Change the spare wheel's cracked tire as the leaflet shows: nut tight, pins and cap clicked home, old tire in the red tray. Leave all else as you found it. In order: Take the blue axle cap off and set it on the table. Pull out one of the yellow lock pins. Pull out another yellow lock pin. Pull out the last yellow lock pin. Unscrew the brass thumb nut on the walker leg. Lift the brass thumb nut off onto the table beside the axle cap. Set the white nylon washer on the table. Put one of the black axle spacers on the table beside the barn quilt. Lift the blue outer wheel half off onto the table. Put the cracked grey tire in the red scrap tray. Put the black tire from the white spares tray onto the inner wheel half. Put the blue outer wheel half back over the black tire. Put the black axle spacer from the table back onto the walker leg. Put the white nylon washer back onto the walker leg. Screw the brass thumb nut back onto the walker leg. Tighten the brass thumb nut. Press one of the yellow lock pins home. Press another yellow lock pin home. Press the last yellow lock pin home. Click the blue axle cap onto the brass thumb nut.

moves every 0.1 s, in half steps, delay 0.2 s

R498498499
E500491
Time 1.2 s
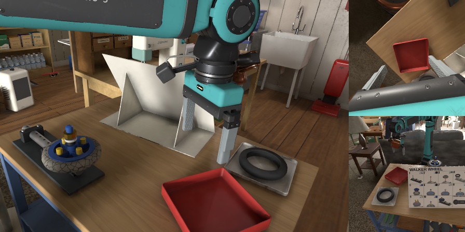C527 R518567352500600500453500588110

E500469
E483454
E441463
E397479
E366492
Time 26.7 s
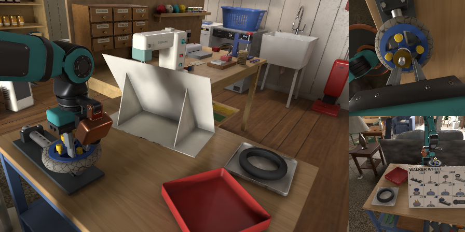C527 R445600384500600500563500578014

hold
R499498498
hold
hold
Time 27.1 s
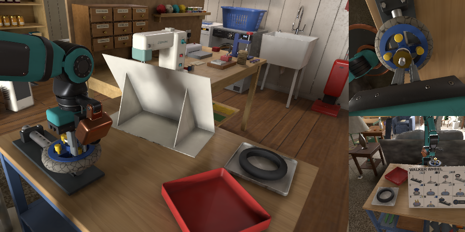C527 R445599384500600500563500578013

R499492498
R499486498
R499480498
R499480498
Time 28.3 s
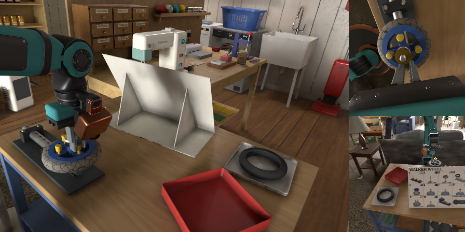C527 R444596384500600500563500578013

hold
hold
hold
hold
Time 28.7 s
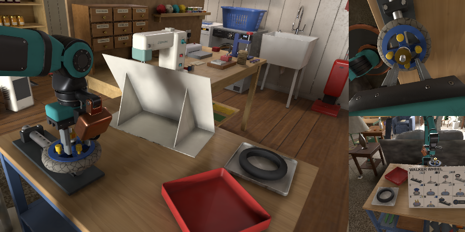C527 R444596384500600500563500578044

hold
hold
R499486498
R499474498
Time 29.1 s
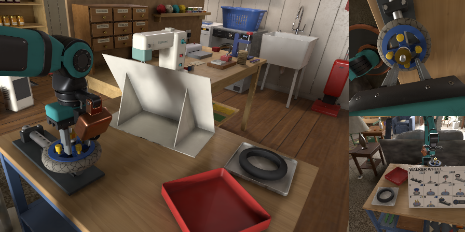C527 R444596384500600500563500578044

R499452498
R498432501500506500500
R491418508499538498500
R482418512499576498500
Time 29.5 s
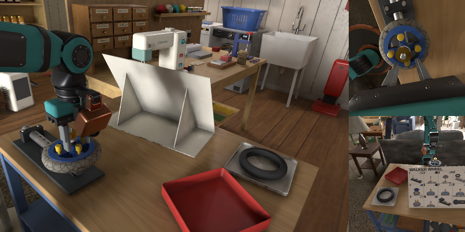C527 R444592384500600500563500578044

R475432517500608500500
R472448521501620498500
R474482520500618500500
R474516518500608500500
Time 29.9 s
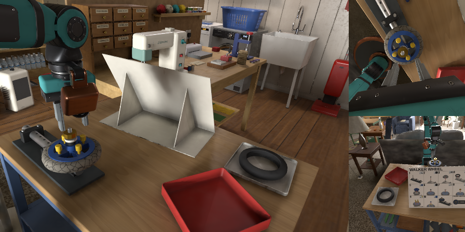C527 R442579386500600500590500544044

R481550513500578500500
R490568506
R496566500
R498550498
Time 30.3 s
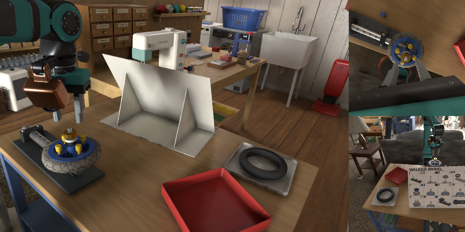C527 R438582390501600499599499488044

R498528498
hold
hold
hold
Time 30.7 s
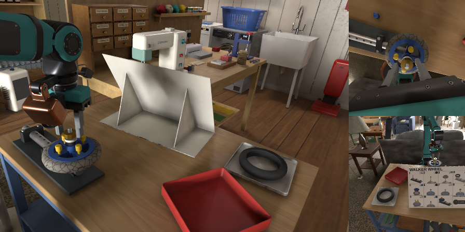C527 R438590390500600499599499484044

R500498498500500500460
R500498498500502500460
R500498498500502500464
hold
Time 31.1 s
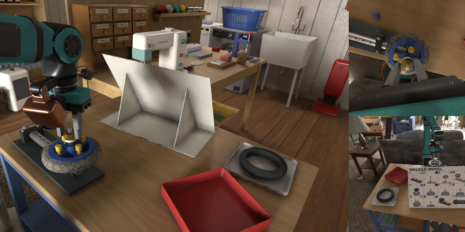C527 R438591390500600499599500484030

hold
hold
R498498498500480500500
R498498498500456500500
R498498500500418500500
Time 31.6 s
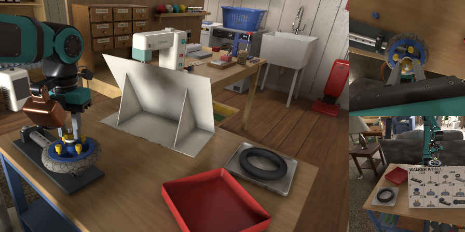C527 R438591390500600499599500486030

R498498500500388502500
R498498500500370502500
R498498500500362502500
R498498499499360502500
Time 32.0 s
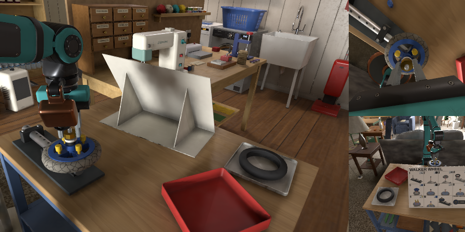C527 R438591390500600500591500540030

R498498499500360500500
R499498499501360501500
R497498499501360502500
R497498499501360502500
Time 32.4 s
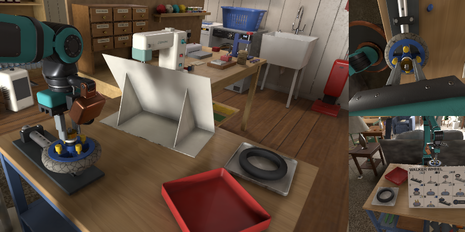C527 R438591390500600500533500594030

R498498498500360500500
R498498498500362500500
R497498497500362500500
R496498498499360502500
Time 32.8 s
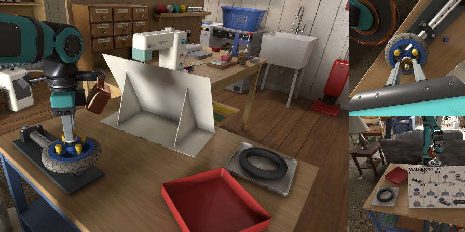C527 R438591390500600500454500589030

R497498497499360502500
R497498497498360501500
R498498496500360500500
R497498497501360502500
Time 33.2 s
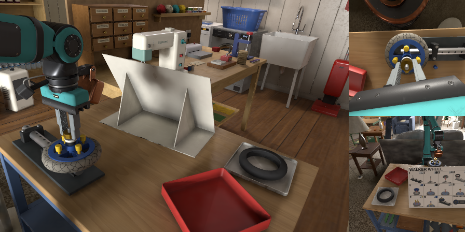C527 R438591390500600500404501527030

R498498498500360502500
R498498498498360502500
R499498497499360502500
R499498497499360502500
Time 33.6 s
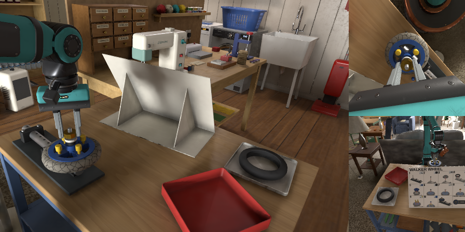C527 R438591390501600500415501448030

R499498499499360501500
R499498498498360501500
R499498498498360501500
R500498498498360500500
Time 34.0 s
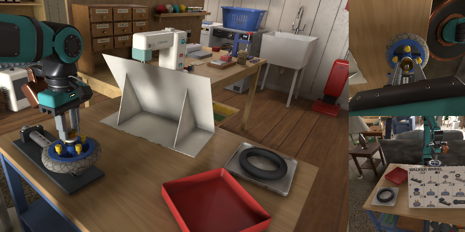C527 R438591390500600501480501402030

R498498498498360500500
R498498498498362500500
R499498497500394500500
R498498499500438500500
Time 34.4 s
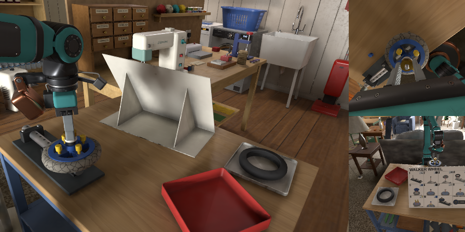C527 R438591390500600500558500418030

hold
hold
hold
hold
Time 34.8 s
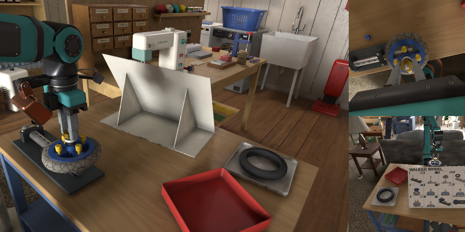C527 R438591390500600500577500437030

R499498498499544498515
R499498498499588498500
R499498499500624497500
R498498499501634498500
R498498499501636498500
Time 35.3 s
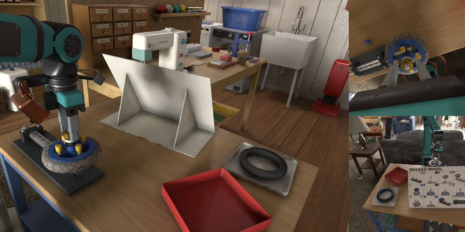C527 R438591390500600499556499417045

R499498498502638501500
R500498498502638500500
R500498498502638500500
R497498499500636500500
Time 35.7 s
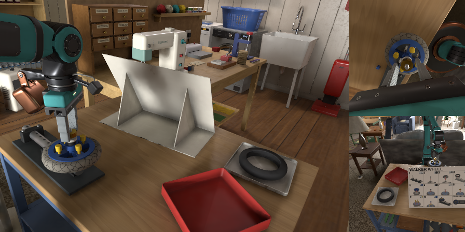C527 R438591390500600500479500402045

R497498499500636500500
R499498498500638500500
R498498499501638498500
R498498499501638498500
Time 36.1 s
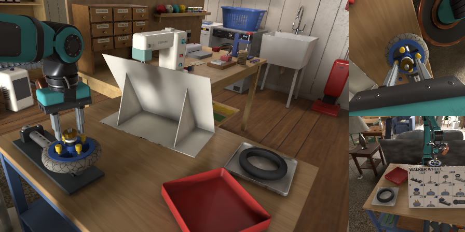C527 R438591390500600500421500439045

R499498498500638498500
R498498498500638498500
R500498498500636498500
R497498499499636498500
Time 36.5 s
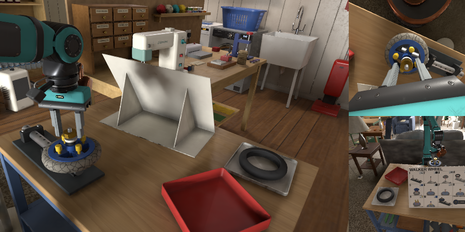C527 R438591390500600500403500525045

R499498498500636500500
R499498499501638499500
R498498499501638498500
R498498499501638498500
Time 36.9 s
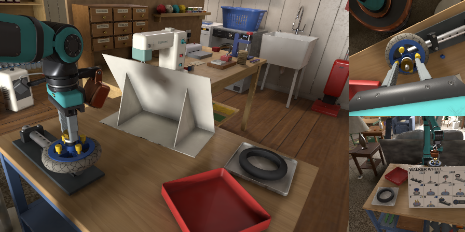C527 R438591390500600500442500582045

R498498500500638500500
R500498500500638500500
R500498498500636500500
R499498498499636498500
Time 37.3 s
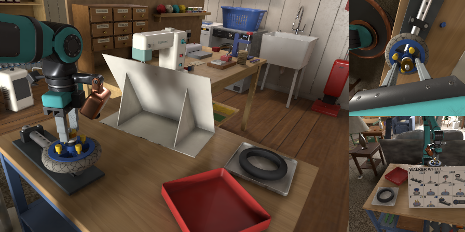C527 R438591390500600500529500596045

R499498498499636498500
R497498500500638500500
R498498499500638500500
R498498499500618500500
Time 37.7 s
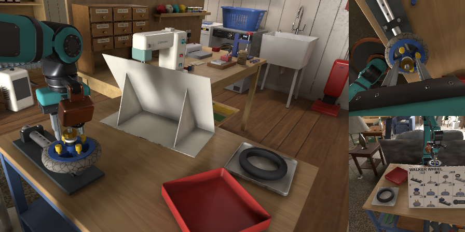C527 R438591390501600500589500546045

R498498498500576500500
hold
hold
hold
